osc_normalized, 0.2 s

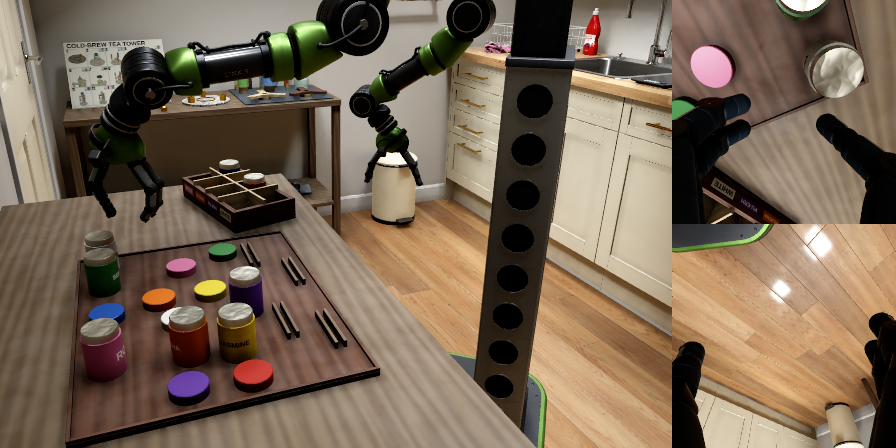R 246 -268 771, -2 -16 -99, 100 -1 -2, 126, tips 0 -75 146, 12 74 147, -12 74 147. L 510 512 932, -2 -1 -100, 99 17 -2, 52, tips 0 35 145, 12 -34 146, -12 -34 147. Base. Camera -155 1281 1308, 32 -86 -39, -94 -35 0

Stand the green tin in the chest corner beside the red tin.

[0.000, 0.000, 0.000, 0.000, 0.000, 0.000, -1.00, 0.000, 0.000, 0.000, 0.000, 0.000, 0.000, 0.000, 0.000, 0.000, -0.032, 0.296, -0.003, 0.001, -0.007, 0.147, 0.16, 0.000, 0.000, 0.000, 0.000, 0.000, 0.000, 0.000, 0.000, 0.000, 0.000, 0.000, 0.000]
